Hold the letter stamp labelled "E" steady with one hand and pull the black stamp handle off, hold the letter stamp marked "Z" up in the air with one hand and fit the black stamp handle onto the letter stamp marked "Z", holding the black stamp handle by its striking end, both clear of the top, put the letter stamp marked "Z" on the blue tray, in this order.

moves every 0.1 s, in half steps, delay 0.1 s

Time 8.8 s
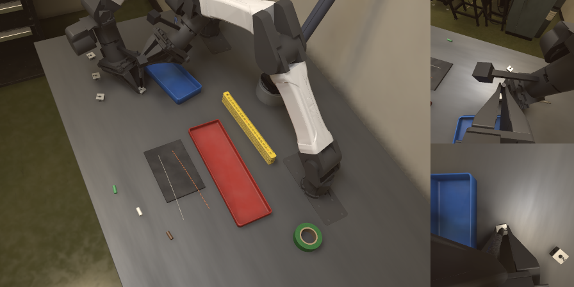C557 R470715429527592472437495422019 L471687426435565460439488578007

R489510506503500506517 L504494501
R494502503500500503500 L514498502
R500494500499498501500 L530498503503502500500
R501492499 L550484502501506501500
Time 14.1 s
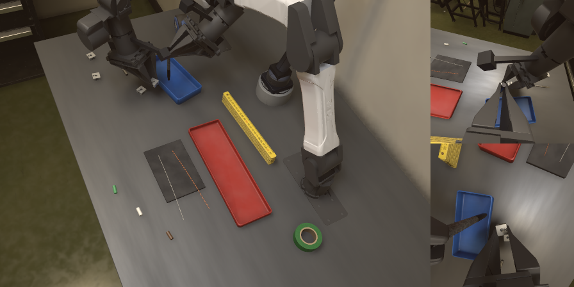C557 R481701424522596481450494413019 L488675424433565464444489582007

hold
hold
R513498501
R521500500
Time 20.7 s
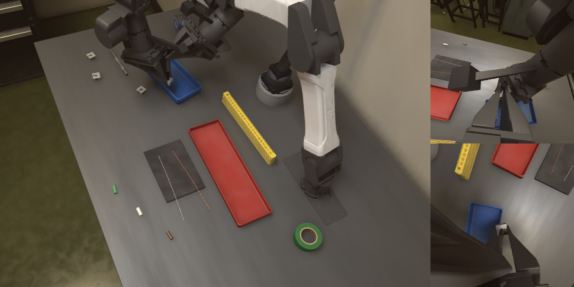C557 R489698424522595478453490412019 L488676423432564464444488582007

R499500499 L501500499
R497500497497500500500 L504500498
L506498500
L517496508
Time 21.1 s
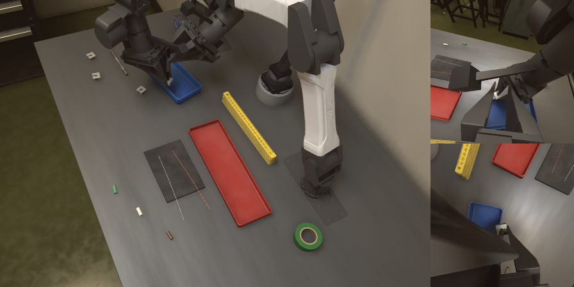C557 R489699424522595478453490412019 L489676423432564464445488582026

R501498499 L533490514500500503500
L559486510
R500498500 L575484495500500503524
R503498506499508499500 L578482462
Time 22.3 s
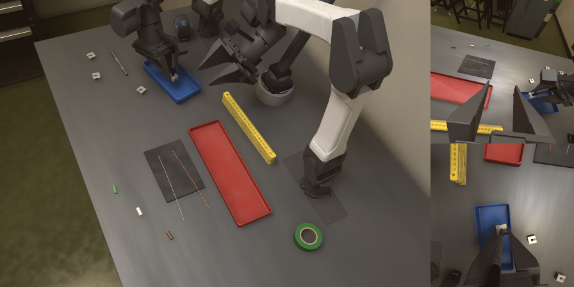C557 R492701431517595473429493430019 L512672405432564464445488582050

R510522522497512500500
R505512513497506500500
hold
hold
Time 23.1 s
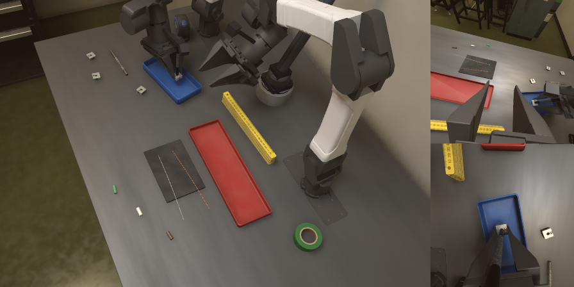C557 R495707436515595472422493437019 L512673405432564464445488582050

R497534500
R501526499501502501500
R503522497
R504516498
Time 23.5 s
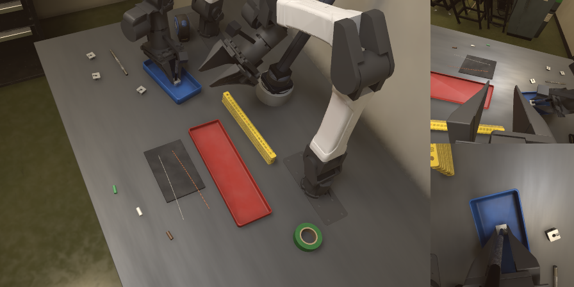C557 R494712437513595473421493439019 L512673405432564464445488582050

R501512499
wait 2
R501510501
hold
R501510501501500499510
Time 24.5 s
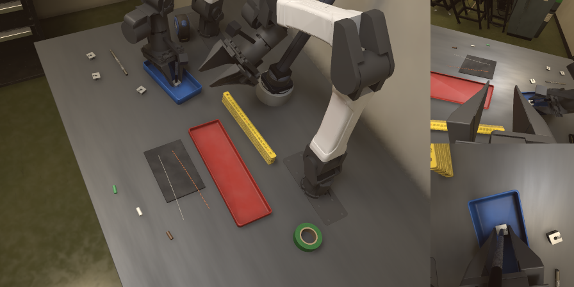C557 R494713436514595472421493439026 L512673405432564464445488582050

R494484500499502501500
R489468501497502503500
R482450505497504503500
R475438512496508502500
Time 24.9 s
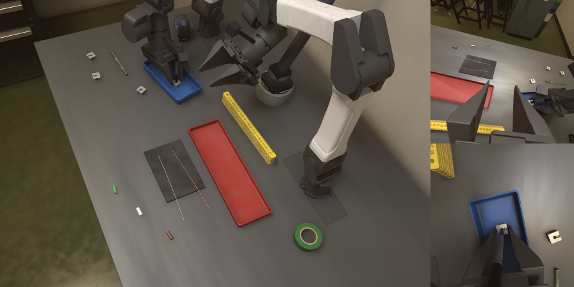C557 R494711436513595472421493439026 L512673405432564464445488582050

R464432524497516500500
R458430535499522499500
R450430541499528499500
R447430544499532499524
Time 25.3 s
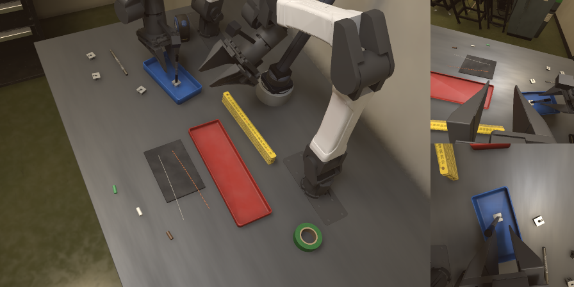C557 R489702439511595470417492444026 L512673405432564464445488582050

R445430545497532500500
R447434544499530499500
R459446536499524499500
R470460527499518499500
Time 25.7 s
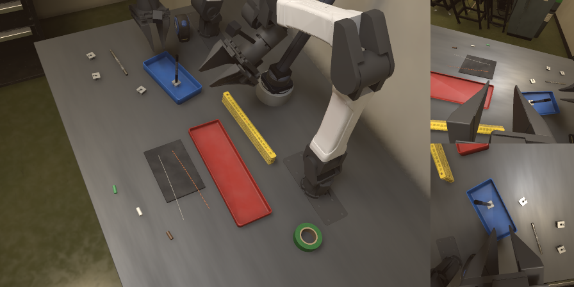C557 R479690447506595468408493462026 L512673405432564464445488582050

R484476515
R492486506497506500500
hold
hold
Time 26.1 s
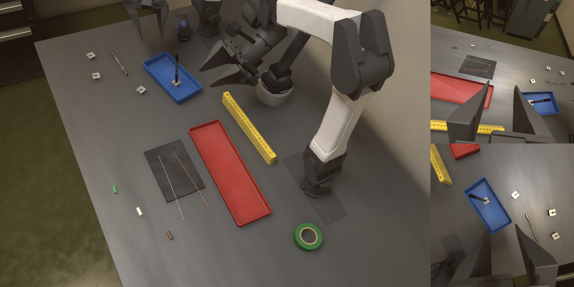C557 R475685451504594467405493469050 L512673405432564464445488582050

hold
hold
hold
hold
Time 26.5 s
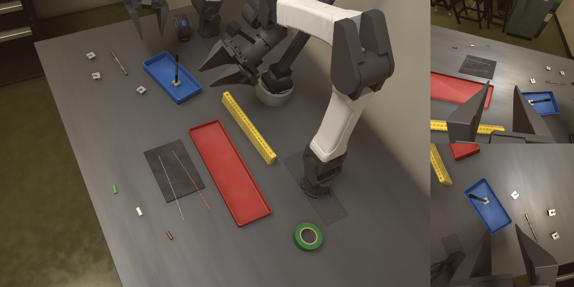C557 R475685451504594467405493469050 L512673405432564464445488582050

hold
hold
hold
hold
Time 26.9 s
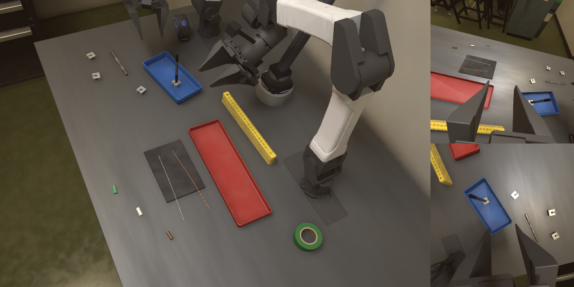C557 R475685451504594467405493469050 L512673405432564464445488582050

done
